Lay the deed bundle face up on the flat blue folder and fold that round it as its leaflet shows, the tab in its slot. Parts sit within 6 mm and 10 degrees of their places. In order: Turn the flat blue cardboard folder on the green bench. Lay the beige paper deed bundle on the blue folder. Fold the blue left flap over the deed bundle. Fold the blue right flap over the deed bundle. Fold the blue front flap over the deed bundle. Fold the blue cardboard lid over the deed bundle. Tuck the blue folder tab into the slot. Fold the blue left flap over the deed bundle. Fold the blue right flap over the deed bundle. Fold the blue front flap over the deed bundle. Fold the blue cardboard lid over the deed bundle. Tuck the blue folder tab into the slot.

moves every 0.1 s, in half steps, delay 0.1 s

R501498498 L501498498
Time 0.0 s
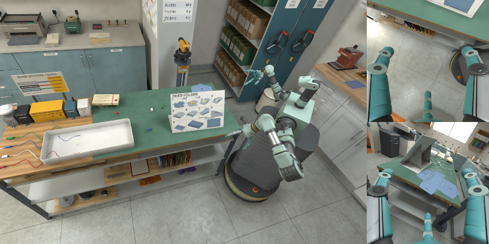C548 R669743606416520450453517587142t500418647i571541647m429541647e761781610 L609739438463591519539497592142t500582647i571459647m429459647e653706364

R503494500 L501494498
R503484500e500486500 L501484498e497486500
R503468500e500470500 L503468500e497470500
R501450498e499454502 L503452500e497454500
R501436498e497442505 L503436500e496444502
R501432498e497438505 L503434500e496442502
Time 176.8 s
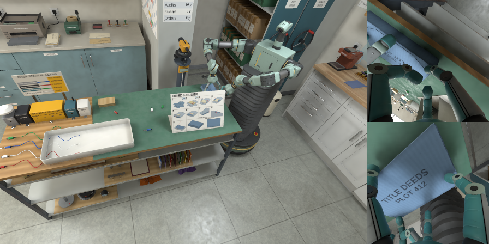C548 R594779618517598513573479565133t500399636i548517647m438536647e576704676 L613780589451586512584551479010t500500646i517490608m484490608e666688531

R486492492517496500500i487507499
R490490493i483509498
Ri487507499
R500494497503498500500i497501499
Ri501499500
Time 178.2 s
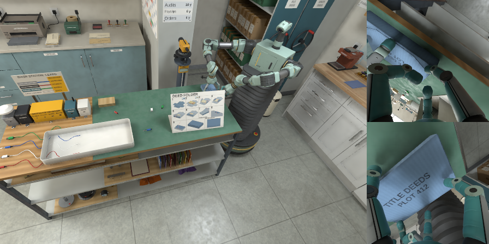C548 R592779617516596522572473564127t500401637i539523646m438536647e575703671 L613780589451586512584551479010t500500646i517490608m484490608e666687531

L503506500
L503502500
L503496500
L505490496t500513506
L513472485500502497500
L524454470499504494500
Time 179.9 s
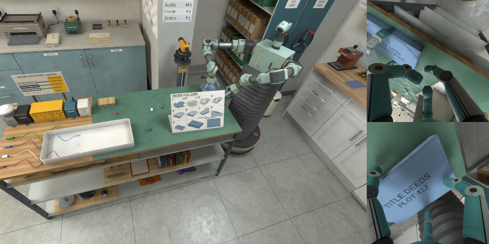C548 R591779617517596522572473564127t500401637i539523646m438536647e575703671 L621771577457589514585546473009t500500647i517490608m484490608e675674522

R490414527480500503500
R488402555462500505500
R486406583445500505500
R484420599437500507500
R486434603435500508500
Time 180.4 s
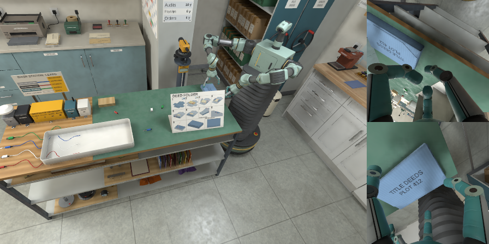C548 R589764625514599503572488568127t500401637i539523646m438536647e582696697 L620771577457589514585546473009t500500647i517490608m484490608e675674522

R486446596438502508500
R491458579449502506500
R493468559460502504500
R496478537475500504500
R499488519486500502500
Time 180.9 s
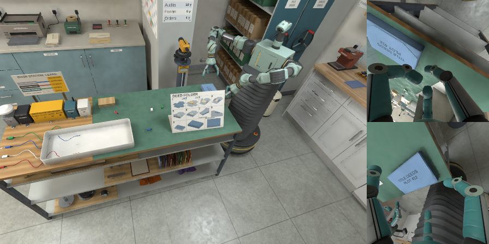C548 R587755640510594467573516567127t500401637i539523646m438536647e601694727 L621771577457589514585546473009t500500647i517490608m484490608e675674522

hold
hold
hold
hold
hold
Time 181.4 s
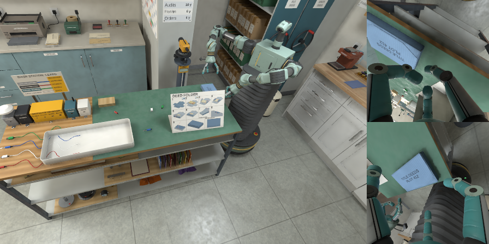C548 R586754641509593464572519566127t500401637i539523646m438536647e603693729 L620771577457589514585545473009t500500647i517490608m484490608e675674522

hold
R504496501
hold
hold
hold
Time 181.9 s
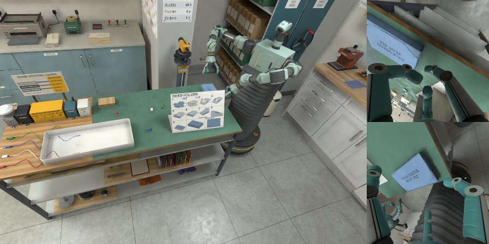C548 R586754641509593464572519566127t500401637i539523646m438536647e603693729 L621771577457589514585546473009t500500647i517490608m484490608e675674522

hold
hold
hold
hold
hold
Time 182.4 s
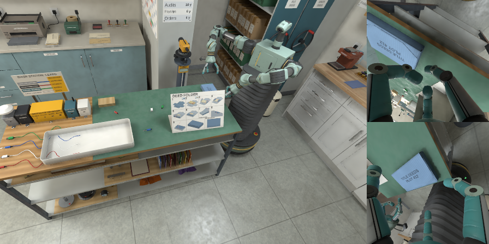C548 R586754641509593464572519566127t500401637i539523646m438536647e603693729 L621771577457589514585546473009t500500647i517490608m484490608e675674522

done
